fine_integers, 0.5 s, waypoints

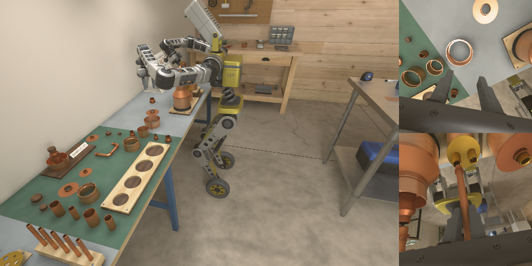R 290 -72 276, -64 -1 -77, 1 -100 1, 14. L 398 279 265, 0 0 -100, -70 -72 0, 43. Base. Camera -195 1324 720, 22 -79 -57, -97 -25 -2
28983,-7208,27553,29449,99,-10702,1409,39839,27947,26455,-29107,11804,-40,4331,0,0,0

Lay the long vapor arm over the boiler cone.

29266,-7143,26621,29472,107,-10710,0,39820,27936,26464,-29033,11929,-99,4331,-37,-3,0
